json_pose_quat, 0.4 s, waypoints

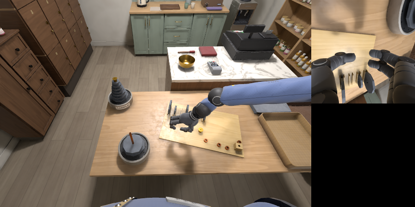R 607 -144 911, 11 40 -91, 16 90 41, 32, tips 0 -31 160, 15 24 160, -15 24 159. Base. Head 0 50. Camera 134 -8 1727, 64 0 -77, 0 -100 0
{"arm": {"position": [0.607, -0.144, 0.911], "rotation": [0.040, 0.090, 0.973, 0.208], "gripper": 0.032, "thumb": [0.000, -0.031, 0.160], "index": [0.015, 0.024, 0.160], "middle": [-0.015, 0.024, 0.159]}, "base": [0.000, 0.000, 0.000], "head": [0.001, 0.872]}

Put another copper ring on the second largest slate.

{"arm": {"position": [0.638, -0.219, 0.880], "rotation": [0.034, -0.127, 0.989, 0.071], "gripper": 0.031, "thumb": [0.000, -0.027, 0.159], "index": [0.015, 0.026, 0.160], "middle": [-0.015, 0.026, 0.160]}, "head": [0.006, 0.872]}
